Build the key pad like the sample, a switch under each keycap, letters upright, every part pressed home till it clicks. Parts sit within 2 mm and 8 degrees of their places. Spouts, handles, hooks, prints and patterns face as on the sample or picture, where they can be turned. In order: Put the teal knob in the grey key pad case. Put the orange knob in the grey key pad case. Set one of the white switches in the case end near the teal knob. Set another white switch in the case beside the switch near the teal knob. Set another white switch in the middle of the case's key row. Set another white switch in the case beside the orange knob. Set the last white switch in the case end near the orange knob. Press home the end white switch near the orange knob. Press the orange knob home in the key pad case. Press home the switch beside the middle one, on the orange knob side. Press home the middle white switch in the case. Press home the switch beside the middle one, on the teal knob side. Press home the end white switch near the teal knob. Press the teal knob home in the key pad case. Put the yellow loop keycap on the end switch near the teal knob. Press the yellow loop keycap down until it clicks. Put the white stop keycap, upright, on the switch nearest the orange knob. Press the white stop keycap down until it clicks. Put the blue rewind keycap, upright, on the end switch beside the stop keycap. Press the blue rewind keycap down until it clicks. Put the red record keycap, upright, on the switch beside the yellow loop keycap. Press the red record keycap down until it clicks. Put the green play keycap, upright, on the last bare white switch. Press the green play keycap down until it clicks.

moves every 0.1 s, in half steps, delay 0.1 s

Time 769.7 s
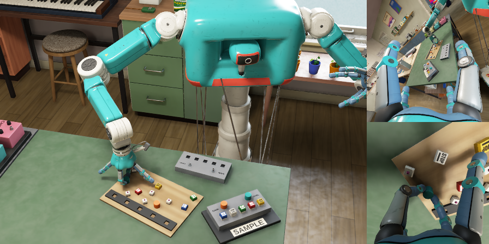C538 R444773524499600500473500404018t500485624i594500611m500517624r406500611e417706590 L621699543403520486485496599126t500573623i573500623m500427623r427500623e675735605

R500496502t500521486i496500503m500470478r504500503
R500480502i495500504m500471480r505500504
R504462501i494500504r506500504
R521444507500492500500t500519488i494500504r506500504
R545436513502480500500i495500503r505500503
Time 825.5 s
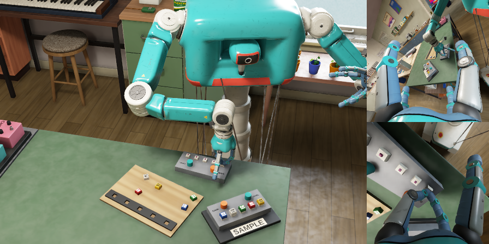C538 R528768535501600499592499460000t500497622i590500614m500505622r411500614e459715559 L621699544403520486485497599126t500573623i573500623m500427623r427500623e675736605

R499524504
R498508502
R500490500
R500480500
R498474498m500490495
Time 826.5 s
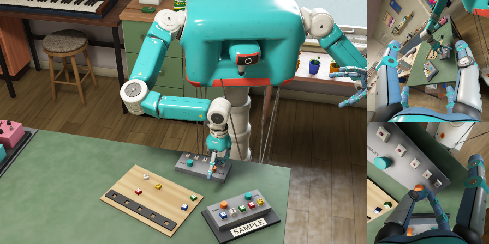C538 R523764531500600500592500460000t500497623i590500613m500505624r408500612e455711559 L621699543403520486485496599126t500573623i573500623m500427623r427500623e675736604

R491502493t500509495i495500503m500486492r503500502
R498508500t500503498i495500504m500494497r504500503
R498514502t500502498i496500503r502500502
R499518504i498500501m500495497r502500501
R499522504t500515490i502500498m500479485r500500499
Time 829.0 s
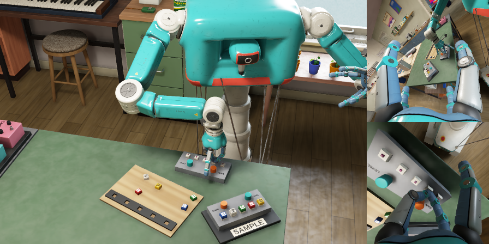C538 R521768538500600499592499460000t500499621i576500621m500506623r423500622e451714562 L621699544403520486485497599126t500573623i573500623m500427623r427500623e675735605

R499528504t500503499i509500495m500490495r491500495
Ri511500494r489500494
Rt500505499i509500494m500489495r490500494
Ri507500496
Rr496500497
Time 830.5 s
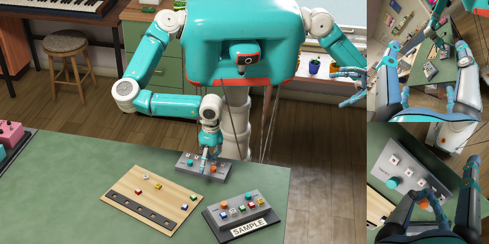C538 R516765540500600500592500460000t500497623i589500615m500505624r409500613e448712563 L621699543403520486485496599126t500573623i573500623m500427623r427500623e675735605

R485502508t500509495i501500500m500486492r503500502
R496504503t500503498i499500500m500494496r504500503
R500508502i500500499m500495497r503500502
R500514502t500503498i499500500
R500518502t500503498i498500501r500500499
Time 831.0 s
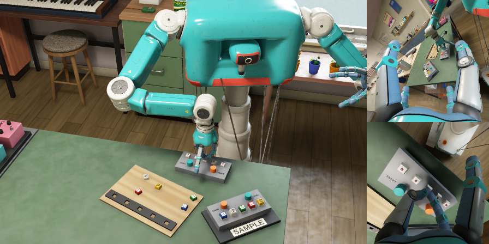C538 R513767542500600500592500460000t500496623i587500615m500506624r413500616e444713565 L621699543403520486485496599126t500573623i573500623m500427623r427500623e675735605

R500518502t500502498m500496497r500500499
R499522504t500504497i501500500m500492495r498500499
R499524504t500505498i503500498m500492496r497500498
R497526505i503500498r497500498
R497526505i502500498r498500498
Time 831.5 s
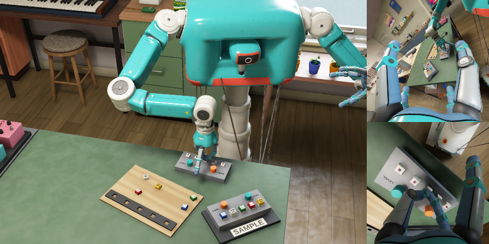C538 R513768542501600499592499460000t500498621i588500615m500504622r412500615e444714566 L621699544403520486485497599126t500573623i573500623m500427623r427500623e675735605

Rt500505498i502500499r498500498
Ri502500499m500491496r498500499
hold
R498522502i501500499
R500506502i502500498
R500488502t500506498
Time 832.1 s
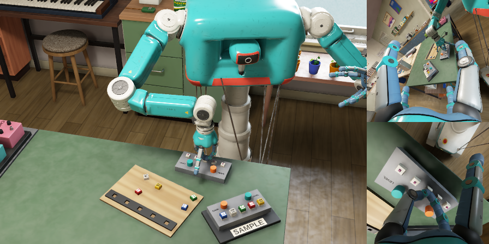C538 R513768542501600499592499460000t500497622i591500613m500505622r409500613e444713566 L621699544403520486485497599126t500573623i573500623m500427623r427500623e675735605

R502482500i499500500r499500499
R500482500m500490495
R495488505t500507496i498500501m500488494
R487492508t500508495i499500501m500487492r501500501
R470496513t500509494m500485491r502500502
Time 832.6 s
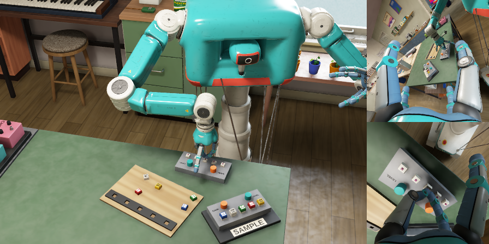C538 R513765542500600500592500460000t500497623i590500613m500506624r408500612e443712566 L621699543403520486485496599126t500573623i573500623m500427623r427500623e675735605

R458498519t500510494i499500501m500484490
R466500516t500511493i498500502m500483489r500500499
R485500508t500509495i495500503m500486492r502500501
R496504503t500503498i494500504m500494497r503500502
R500508502r500500499
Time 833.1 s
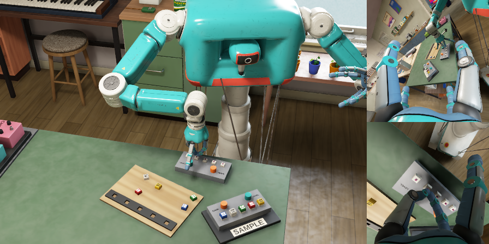C538 R506765545500600500592500460000t500497623i589500615m500505624r411500615e437711569 L621699543403520486485496599126t500573623i573500623m500427623r427500623e675735605

R500514502t500502498i498500501m500495497
R500518502i501500500r495500497
R500518502m500496497
R498522502t500505497i503500498m500492495r495500496
R498526502i503500498r496500497
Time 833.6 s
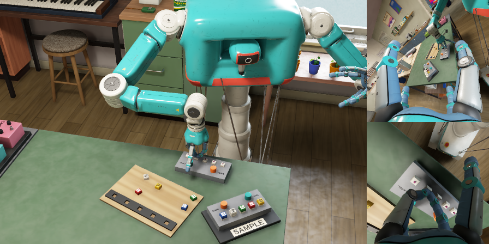C538 R506768545500600499592499460000t500497622i586500617m500505623r412500615e437712570 L621699543403520486485497599126t500573623i573500623m500427623r427500623e675735605

R497528505t500505498i504500497r498500498
hold
Rr499500499
R498526502r500500499
Rt500505499i501500499m500490496
R498522502
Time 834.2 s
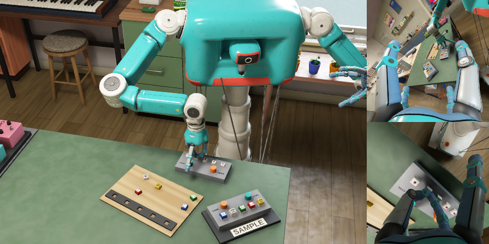C538 R506768545501600499592499460000t500497621i590500614m500505622r409500613e437713570 L621699544403520486485497599126t500573623i573500623m500427623r427500623e675735605

R500506502r499500500
R500490502t500506498
R502482500
R500482502
R495488505t500507496m500489494r501500501
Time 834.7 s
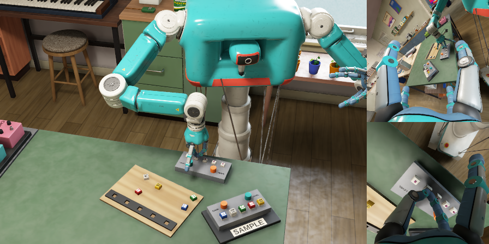C538 R506766545500600500592500460000t500497623i591500613m500505623r408500612e437712570 L621699543403520486485496599126t500573623i573500623m500427623r427500623e675735605

R487494506m500488493r501500501
R470496513t500508495i499500501m500487493
R458496517t500509495m500486492r500500499
R468498515t500510494m500484491r499500499
R485502508t500508496i495500503m500487493r502500502
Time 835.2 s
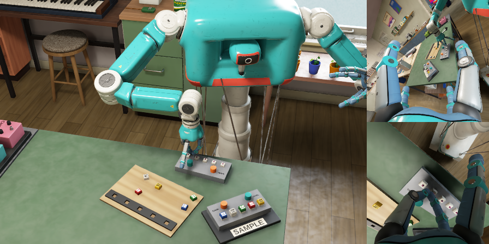C538 R500765547500600500592500460000t500497623i590500613m500506624r409500613e432710573 L621699543403520486485496599126t500573623i573500623m500427623r427500623e675735605

R496506501t500502498i495500503m500495497r506500504
R500508500i497500502m500496497r504500503
R500514502t500502498i502500499r501500500
R501518504t500504498i502500499m500494497r499500499
R500518502t500503498i501500500
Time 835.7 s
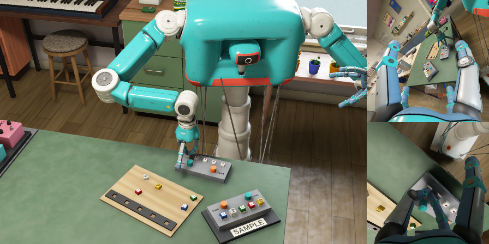C538 R498768548500600500592500460000t500497623i588500615m500505623r413500615e430711575 L621699543403520486485496599126t500573623i573500623m500427623r427500623e675735605

R499522504t500505497i501500499m500491495r499500499
R499526504i501500499r498500499
R499528504i504500497
R499528504t500506498r498500499
Rr499500499
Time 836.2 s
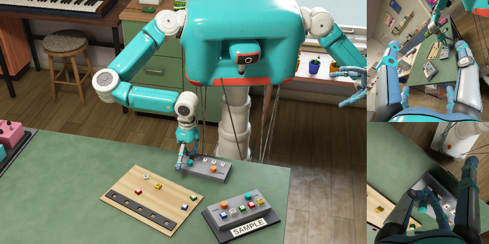C538 R498768548500600499592499460000t500497622i589500615m500505622r410500614e430711575 L621699544403520486485497599126t500573623i573500623m500427623r427500623e675735605

Rm500490496
Rt500506498
R499524504
R500504502
R500486502
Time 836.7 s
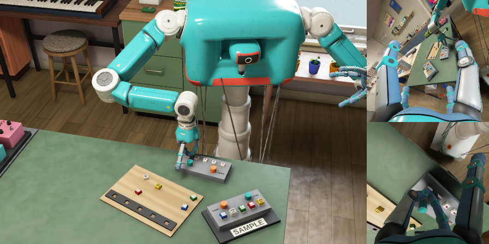C538 R498768548500600499592499460000t500497623i593500612m500505623r409500613e430711575 L621699544403520486485497599126t500573623i573500623m500427623r427500623e675735605

R502476500
R502474498
R501482482
R502490463t500507496m500489494
R506496450
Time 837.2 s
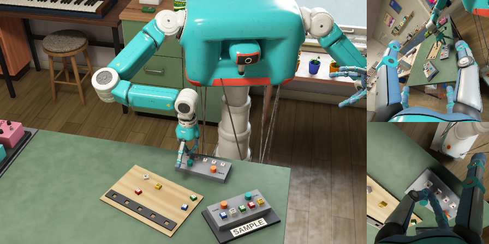C538 R498764544500600500592500460000t500497623i593500612m500506624r409500613e432708573 L621699543403520486485496599126t500573623i573500623m500427623r427500623e675735605

R506498452m500487493
R503500467t500508495m500487492r501500501
R500504488t500506496i497500502m500489494r505500503
R500510500t500502498m500495497
R500514502i499500501r502500501
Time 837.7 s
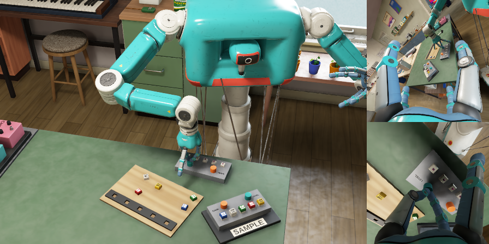C538 R499765537500600500592500460000t500496623i590500613m500505624r413500615e435708570 L621699543403520486485496599126t500573623i573500623m500427623r427500623e675735605

R499518504t500504498i498500501m500495497
R499524504t500516489m500478484
R499528504t500517489m500477483
R499528504t500517489i497500502m500476483r501500501
R497526505t500517489m500475482
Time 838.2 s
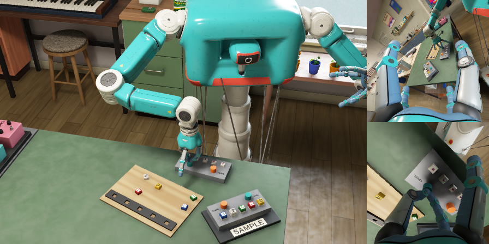C538 R500765537500600499592499460000t500497622i586500616m500504622r414500616e435709570 L621699544403520486485497599126t500573623i573500623m500427623r427500623e675735605

Rt500518488i497500502m500474481r502500502
Rt500519487m500473479
Rt500520486i498500501m500472478r502500501
R497524505r502500501
R498508502t500511492i502500499m500481486r498500499
R500492502t500495499i507500495m500501497r492500494
R500480502t500483501i511500492m500515501r489500492
R500470500500498500500t500483501m500517501r491500493
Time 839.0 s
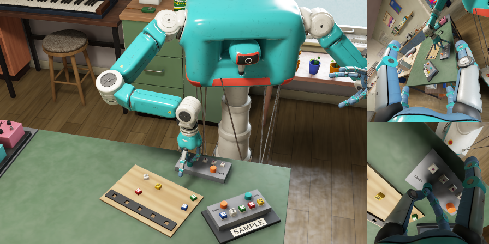C538 R499765537500600500592500460000t500495622i587500616m500504622r413500616e435709570 L621699543403520486485496599126t500573623i573500623m500427623r427500623e675735605

R491478495498486500500
R480488487500472500500
R461496472500446500500i501500499
R445496458500420500500
R436498454500406500500
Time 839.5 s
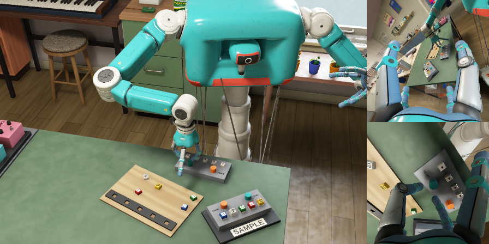C538 R495761533500600500598500481029t500479623i596500609m500521623r404500609e432704570 L621699543403520486485496599126t500573623i573500623m500427623r427500623e675735605

R431498450498402498500
R431498450498402498500
R434502452498404500500
R445518460498418500500
R458532468498436500500
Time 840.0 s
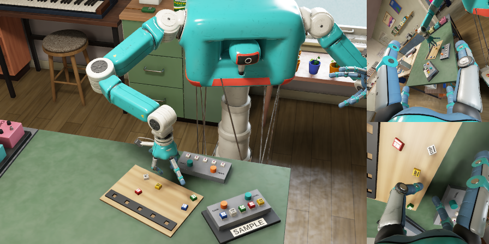C538 R477761520501600500577499563029t500478623i596500609m500521623r404500608e427698572 L621699543403520486485496599126t500573623i573500623m500427623r427500623e675735605

R475534484500462502500
R491526495500484502500
R500512500
hold
hold
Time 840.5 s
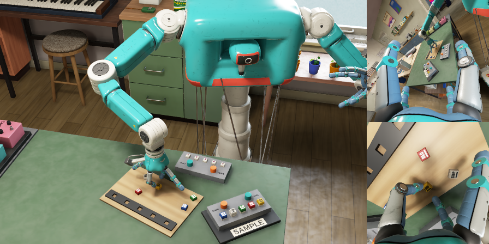C538 R471769516500600501554499584029t500478623i596500609m500521623r404500608e428700572 L621699543403520486485496599126t500573623i573500623m500427623r427500623e675735605

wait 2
R500500502
R500506500498500500500
R500514500
R500520500
R500522502
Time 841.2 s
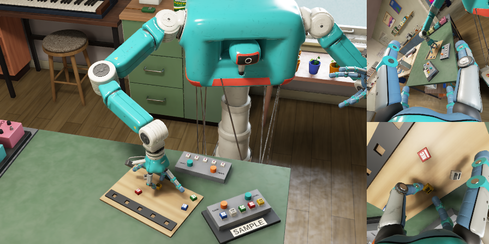C538 R471771515500600500554500584029t500478623i596500609m500521623r404500608e429701572 L621699543403520486485496599126t500573623i573500623m500427623r427500623e675735605

R500514502
hold
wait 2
Rt500505500m500496500
hold
Rt500505500m500496500
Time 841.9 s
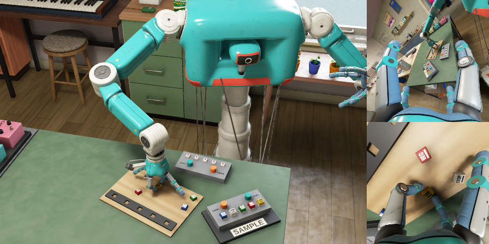C538 R471774515500600500554500584026t500481623i596500609m500520623r404500608e429703572 L621699543403520486485496599126t500573623i573500623m500427623r427500623e675735605

Rt500505500m500495500
Rt500505500m500495500
Rt500505500m500495500
Rt500502500m500499500
Rt500504498i499500501m500494497r501500501
Rt500507495i496500504m500488493r503500503
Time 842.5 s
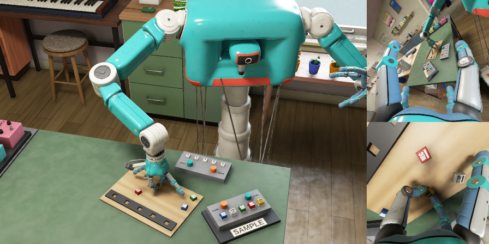C538 R471774515500600500554500584015t500487624i596500609m500515624r404500608e429702572 L621699543403520486485496599126t500573623i573500623m500427623r427500623e675735605

Rt500510494i495500504m500484491r506500505
R500490502i495500504m500486492r507500505
R500474502i495500504m500486493r506500504
R508454509500498500500i495500504r505500504e490472500
R518434523500496500500i494500504r506500504
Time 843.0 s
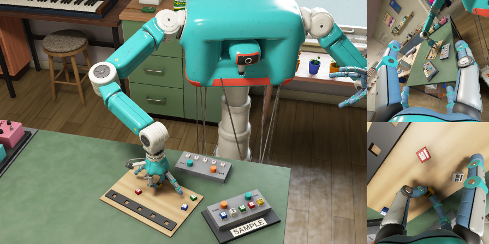C538 R471772515500600500554500584012t500488623i590500613m500513622r411500614e429701572 L621699543403520486485496599126t500573623i573500623m500427623r427500623e675735605

R534440545500494500500
R553464566500492500500i495500503r505500503
R563486579502488500500i494500503r505500503
R566496585502488500500
R566498585500488500500i495500503
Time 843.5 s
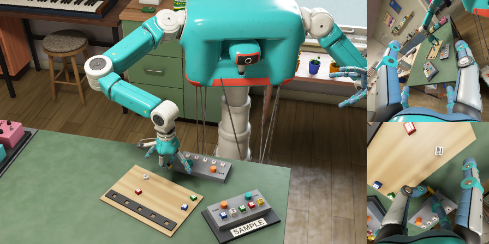C538 R482761528500600500548500588012t500488623i583500618m500513622r418500619e426696573 L621699543403520486485496599126t500573623i573500623m500427623r427500623e675735605

R566498583500488500500i495500502r502500501
R553502566500490500500
R536512545502494500500
R518518525
R508520509
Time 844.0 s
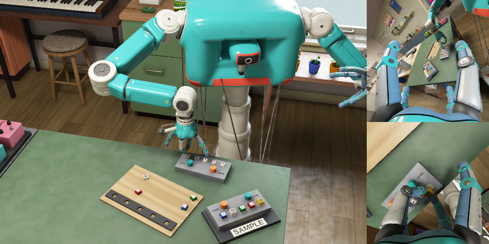C538 R497762547499600500540500592012t500488623i576500622m500513622r421500621e429701571 L621699543403520486485496599126t500573623i573500623m500427623r427500623e675735605

R503516504
hold
hold
hold
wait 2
R498498498
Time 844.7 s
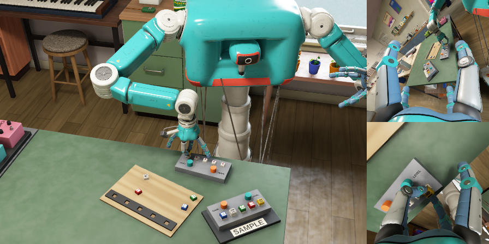C538 R498765548500600500540500592012t500488623i575500621m500513622r422500621e430703571 L621699543403520486485496599126t500573623i573500623m500427623r427500623e675735605

hold
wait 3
R502498502
R502500502
R502502500
R500504500
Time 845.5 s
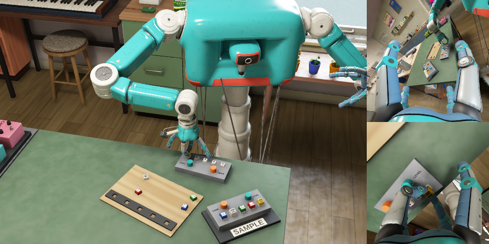C538 R498766548500600500540500592012t500488623i575500621m500513622r422500621e430703571 L621699543403520486485496599126t500573623i573500623m500427623r427500623e675735605

R500504502
R500504502
hold
hold
Rt500507496m500490495r501500500
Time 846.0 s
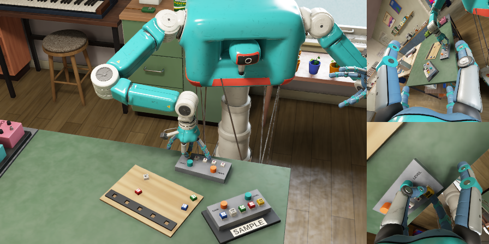C538 R498767548500600500540500592012t500488623i575500621m500513622r422500621e430704572 L621699543403520486485496599126t500573623i573500623m500427623r427500623e675735605

R500500502t500502499m500496499r501500500
Rt500499500m500501500r499500500
R500496500t500498500m500502500r499500500
R500488500t500497500m500503500
R500480502t500497500m500503500
R500478502t500497500i505500498r496500498
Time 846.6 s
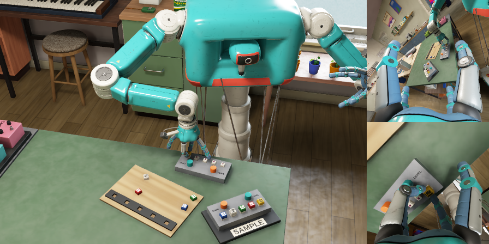C538 R498765548500600500540500592019t500484623i575500621m500516623r421500621e430703571 L621699543403520486485496599126t500573623i573500623m500427623r427500623e675735605

R498482500t500497500i513500493m500502500r491500494
R498488500500498500500i514500492r488500492
R500494502i513500492r491500494
Ri509500493r492500493
Ri506500495m500501500r494500495
